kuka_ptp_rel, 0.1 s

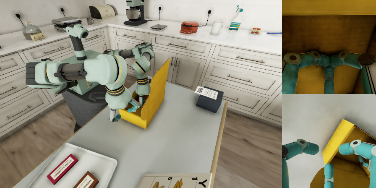R joints 132 24 -127 54 -80 124 66, 550 -218 149, -9 20 -98, -7 98 21, 40, tips 0 -28 133, 24 14 133, -24 14 133. L joints 110 11 -94 82 -113 104 73, 547 -12 14, 20 -5 -98, 81 57 13, 0, tips 0 8 131, 6 -3 131, -6 -3 132. Torso joints 76. Base. Camera 812 -484 555, -41 64 -64, 84 54 -1

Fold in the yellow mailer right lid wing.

R: PTP_REL {A1 -0.47, A2 1.43, A3 1.11, A4 -1.45, A5 0.98, A6 -0.21, A7 -2.88}
R: GRIP(54.7)
L: GRIP(0.5)
L: SET_middle({middle_x -1.1, middle_y 0.0, middle_z 0.4})
